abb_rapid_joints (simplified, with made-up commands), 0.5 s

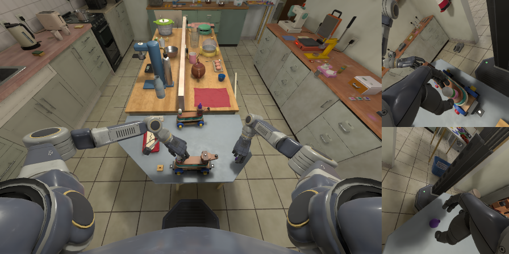R joints 43 54 -90 45 83 -97 -149, 409 -296 63, 0 0 -100, -91 42 0, 57, tips 15 11 124, 24 83 126, 6 83 126, -10 41 66, -21 39 60. L joints 41 68 -110 89 104 -55 -74, 368 64 156, 0 1 -100, 38 93 0, 33, tips 15 -23 124, 24 -71 125, 6 -71 125, -10 -39 65, -22 -39 59. Torso joints 763. Base. Head 0 54. Camera 107 0 794, 58 0 -82, 0 -100 0
T_ROB_R: MoveAbsJ [42.6,54.2,-90.5,45.3,82.7,-97.2,-149.4], v10, fine, tool0;
T_ROB_R: g_MoveTo 56.6;
T_ROB_R: Set_thumb [14.6,11.0,124.5];
T_ROB_R: Set_index [23.9,82.6,125.6];
T_ROB_R: Set_middle [6.0,82.7,125.5];
T_ROB_R: Set_ring [-10.2,40.5,66.1];
T_ROB_R: Set_little [-21.2,39.0,59.6];
T_ROB_L: MoveAbsJ [41.5,67.6,-110.5,89.4,104.1,-55.0,-74.0], v10, fine, tool0;
T_ROB_L: g_MoveTo 32.8;
T_ROB_L: Set_thumb [15.1,-23.0,124.2];
T_ROB_L: Set_index [24.1,-70.7,125.0];
T_ROB_L: Set_middle [6.3,-71.0,125.4];
T_ROB_L: Set_ring [-9.7,-39.3,64.6];
T_ROB_L: Set_little [-21.6,-39.0,58.9];
Set_torso [762.8];
Set_base [0.0,0.0,0.0];
Set_head [-0.1,54.5];

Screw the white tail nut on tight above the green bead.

T_ROB_R: MoveAbsJ [42.5,54.2,-90.5,45.1,82.7,-97.1,-149.4], v10, fine, tool0;
T_ROB_R: g_MoveTo 56.8;
T_ROB_R: Set_thumb [14.7,10.7,124.5];
T_ROB_R: Set_index [23.9,82.7,125.6];
T_ROB_R: Set_middle [5.9,82.9,125.6];
T_ROB_R: Set_ring [-10.3,40.6,65.7];
T_ROB_R: Set_little [-20.9,38.9,59.6];
T_ROB_L: MoveAbsJ [55.0,63.0,-118.5,106.8,58.3,-37.2,-6.1], v150, fine, tool0;
T_ROB_L: g_MoveTo 32.7;
T_ROB_L: Set_thumb [14.4,-22.8,124.3];
T_ROB_L: Set_index [24.1,-70.8,125.0];
T_ROB_L: Set_middle [6.3,-71.7,125.2];
T_ROB_L: Set_ring [-9.7,-40.3,65.9];
T_ROB_L: Set_little [-21.4,-39.0,59.1];
Set_base [0.1,0.0,0.0];
Set_head [-0.1,54.4];
